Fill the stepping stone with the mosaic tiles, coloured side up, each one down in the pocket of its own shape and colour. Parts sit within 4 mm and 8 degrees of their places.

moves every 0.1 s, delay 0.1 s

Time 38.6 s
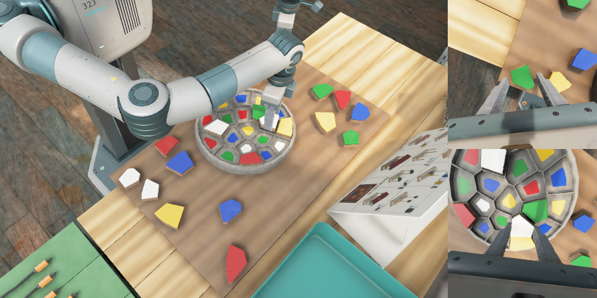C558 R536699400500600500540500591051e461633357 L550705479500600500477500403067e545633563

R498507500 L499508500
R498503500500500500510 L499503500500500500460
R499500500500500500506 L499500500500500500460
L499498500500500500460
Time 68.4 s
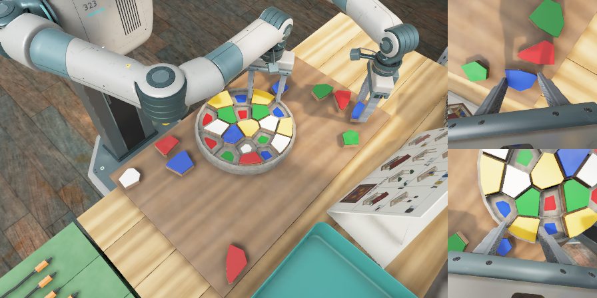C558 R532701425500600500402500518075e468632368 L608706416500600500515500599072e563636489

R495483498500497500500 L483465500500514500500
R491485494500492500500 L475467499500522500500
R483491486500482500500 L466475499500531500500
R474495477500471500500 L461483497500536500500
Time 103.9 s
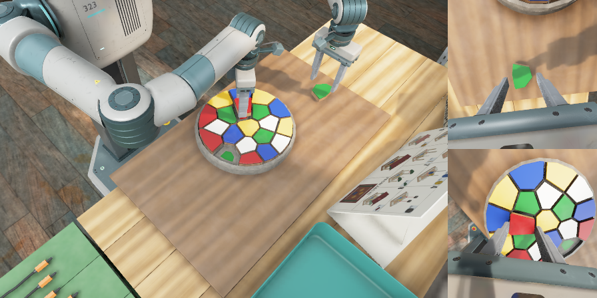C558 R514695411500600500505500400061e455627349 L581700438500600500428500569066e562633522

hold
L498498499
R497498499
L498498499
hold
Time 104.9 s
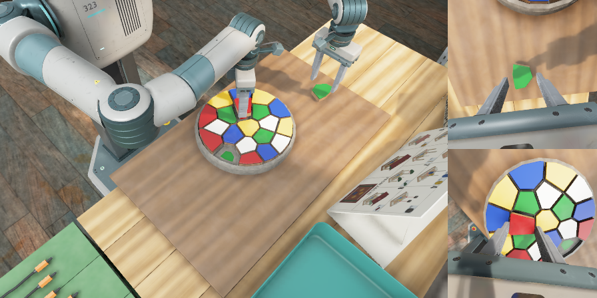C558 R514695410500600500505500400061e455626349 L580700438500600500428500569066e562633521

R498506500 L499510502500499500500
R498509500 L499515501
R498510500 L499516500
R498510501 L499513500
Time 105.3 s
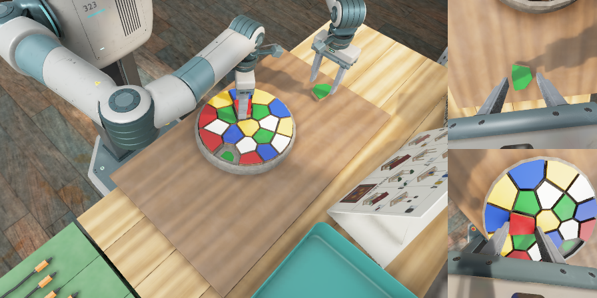C558 R514697410500600500505500400061e455628349 L581704438500600500427500569066e562635522

R499507500 L498508500
L498503500
R499501500500500500510 L498500500500500500460
R498500500500500500504 L499499500500500500460
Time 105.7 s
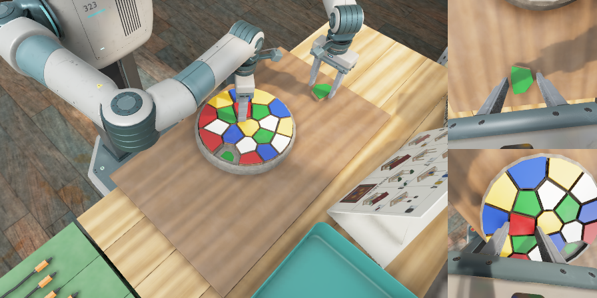C558 R514700410500600500505500400061e455630349 L580708438500600500427500569066e562637522

L499499500500500500460
L499499500500500500490
R499495500 L499496500500500499490
R499489500 L499491500500500500490
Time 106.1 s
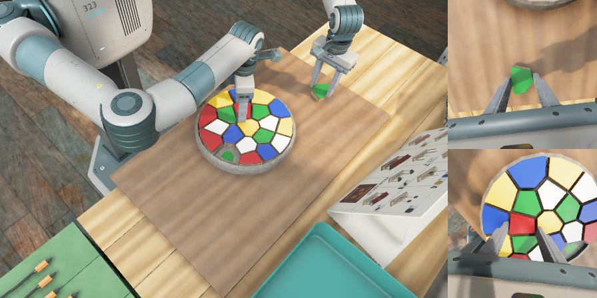C558 R513700410500600500505500400065e455630349 L580708438500600500427500568052e562637521

R497478499 L497482498500501500500
R493467496 L493472496500503500500
R484458488500500500535 L484467488500507500500
R473454476e490485490 L472465479500511500500e503485480
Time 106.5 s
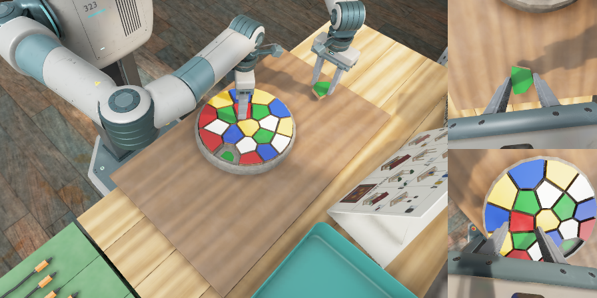C558 R513695410500600500505500400065e454626348 L580703438500600500428500569052e562635521

R461456465e464475467 L460470468500517500500e503486470
R451463456 L450479460501521500500e504491460
R444473450 L445488455501524500500e503495453
R441485449 L442494453500525500500
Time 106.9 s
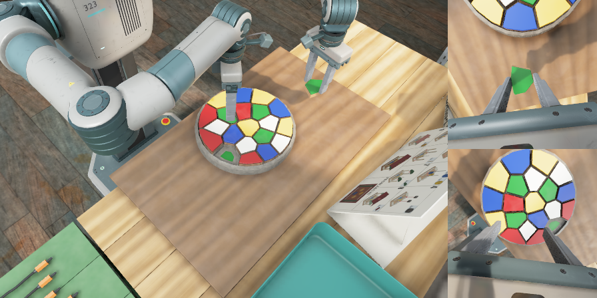C558 R505681402500600500505500400100e443618338 L571694430500600500438500579052e563630513

R441493449 L442497453500526500500
R442497449 L441499453499526500500
R441499449 L441499453500526500500
R441500448 L441499453500525500500e491498439
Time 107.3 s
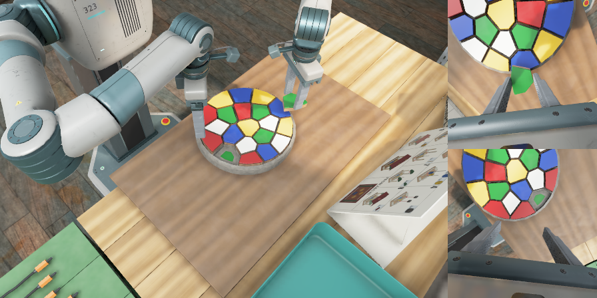C558 R485676384501600500505500400100e422617324 L552692414500600500464500593052e564630495

R441500448e425505474 L441499453500525501500
R441500448 L442499453499525501500
R442500449 L442499453499526501500
R442500450 L442500454499526500500
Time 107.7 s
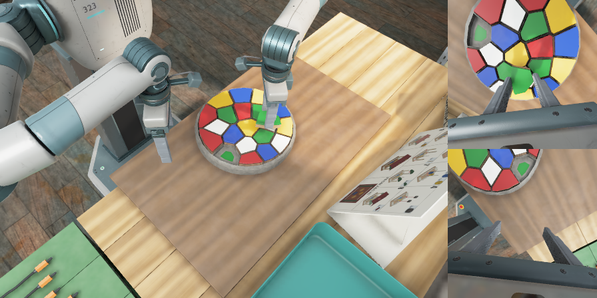C558 R463676364500600500505500400100e395619314 L530692395500600501498499600052e560629474

R446500452 L445501456500524500500
R450502457 L450503461500521500500
R461503466 L461504469499517500500
R474503478 L474504480499512500500
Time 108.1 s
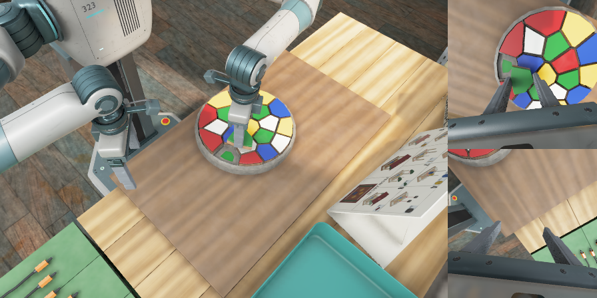C558 R444677347500600501505501400100e368622311 L511693380500600501527499596052e552630453

R486501489 L486503490499507500500
L495502497
hold
hold
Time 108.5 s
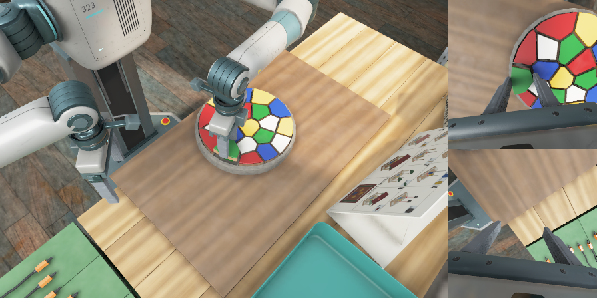C558 R437678340500600500505500400100e359624311 L504695374500600500538500593052e548631446

R499499501
hold
hold
hold
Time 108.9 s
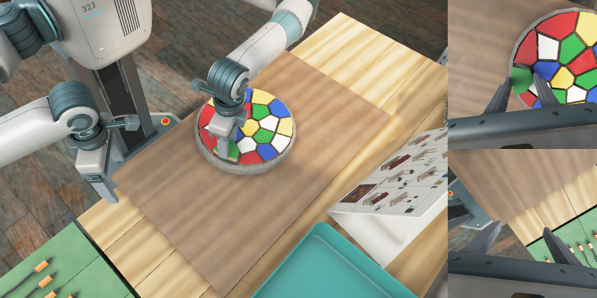C558 R437678340500600500505500400100e359624311 L504695374500600500538500593052e548631446

R501499503 L501499503
R502499503 L502499503
Re503496500
hold
hold
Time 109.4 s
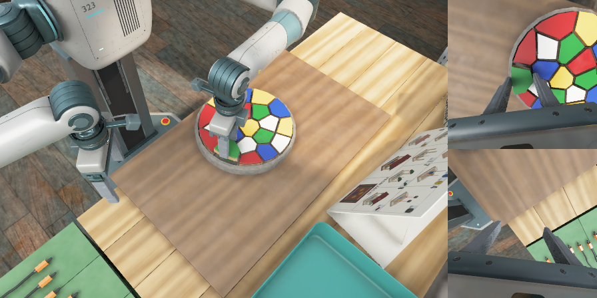C558 R437678341500600500505500400100e359624311 L504695374500600500538500593052e548631447

hold
hold
L499501502
L498504502
L498508502
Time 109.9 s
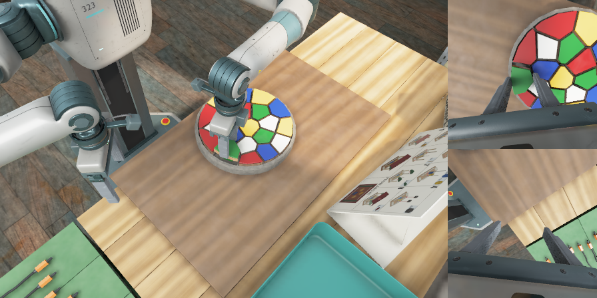C558 R437678341500600500505500400100e359623311 L504695374500600500537500593052e548631447

L499510502
L500511502
L500509502
L500505501
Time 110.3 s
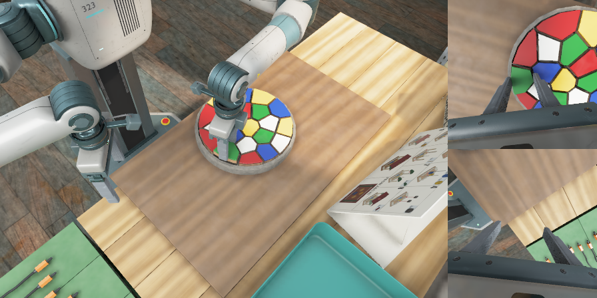C558 R437678341500600500505500400100e359623311 L504698374500600500538500593052e548633446

L500502501500500500510
L500500501500500500504
hold
hold
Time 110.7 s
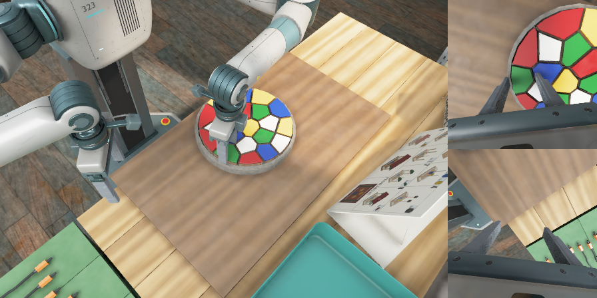C558 R437678341500600500505500400100e359623311 L504700374500600500538500593057e548634446

L500498501
L500493502
L500485502
Re503501500 L503473505e502483504
L507463509500500500540e505477509
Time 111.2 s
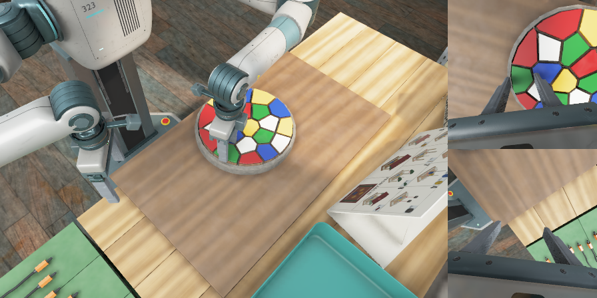C558 R438678341500600500505500400100e359623311 L504699374500600500538500593056e548633446

L517455520500500500540e511472521
L526454531500500500539
L537460543
L543468550
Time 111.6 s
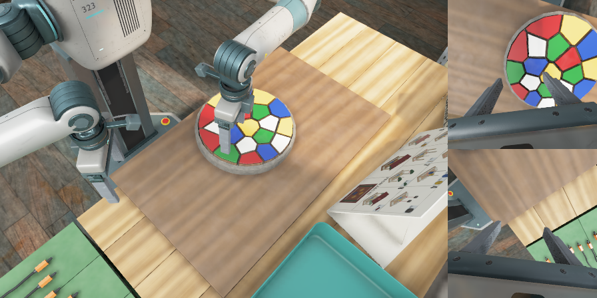C558 R437678340500600500505500400100e359623311 L507687378500600500537500593096e551624453

L546480554500500501500
L547490555
L547497556
L548499556
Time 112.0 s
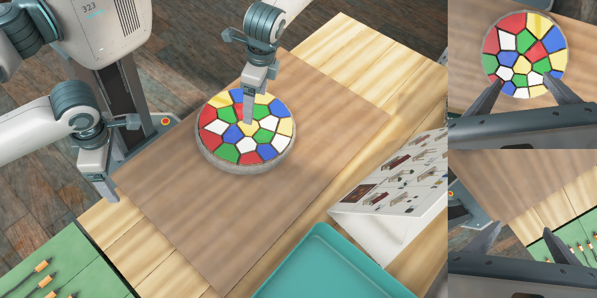C558 R438678341500600500505500400100e359623311 L521677395500600499538501593100e559622473

L548499556e510504564
L548499555e506502563
L547500555
L546501554
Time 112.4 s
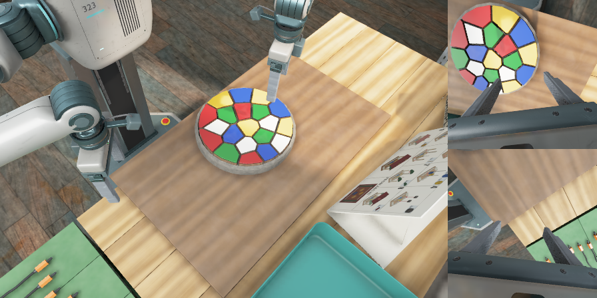C558 R438678341500600500505500400100e359623311 L540676416500600499538501593100e563623497

L542502550
L537503543
L526503531
L516502520
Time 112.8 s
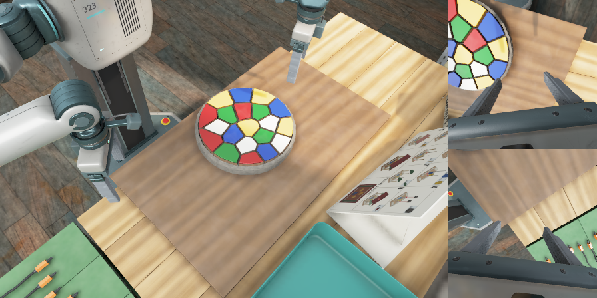C558 R438677341500600500505500400100e359623311 L555677433499600499538501593100e563626517

L507501510
L503500504
hold
hold
